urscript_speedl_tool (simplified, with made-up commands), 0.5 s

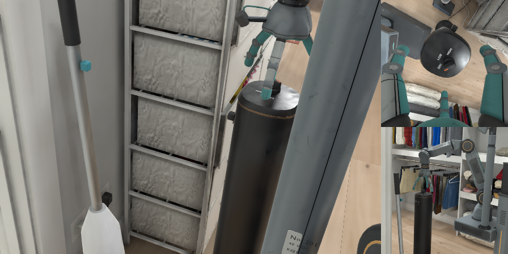R 205 370 785, 0 100 0, 40 0 92, 142, tips 0 -82 147, 71 41 147, -71 41 147. Camera 1313, 5 54 84, 100 -8 0

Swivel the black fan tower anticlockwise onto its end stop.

speedl(in_tool([0.001, 0.000, 0.086, 0.00, 0.00, 0.00]), a=5)
rq_move(0)
set_thumb([0.000, 0.000, 0.000])
set_index([0.000, 0.000, 0.000])
set_middle([0.000, 0.000, 0.000])
